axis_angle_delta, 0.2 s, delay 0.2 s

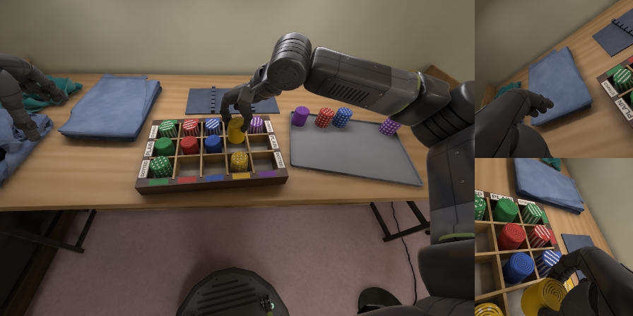R 528 -98 128, 0 -1 -100, 77 64 -1, 35, tips 15 22 125, 24 71 125, 6 72 125, -10 40 64, -22 39 58. L 497 285 236, 0 0 -100, -100 0 0, 96, tips 15 12 123, 21 -106 124, 4 -106 125, -13 -107 122, -28 -104 102. Base. Head -11 43. Camera 155 -15 467, 59 -14 -79, -19 -98 3

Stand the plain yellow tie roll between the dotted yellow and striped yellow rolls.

right position: -0.1 -0.1 0.1; rotation: 0.91 -0.41 0.02 0.1; gripper: 3.3; thumb: 0.0 0.2 -0.1; index: 0.0 0.0 0.0; middle: 0.0 0.0 0.0; ring: 0.0 0.0 0.0; little: 0.1 0.0 0.1
left position: 0.0 0.0 0.0; rotation: 0.22 -0.98 -0.01 0.1
base: 0.0 0.0 0.0
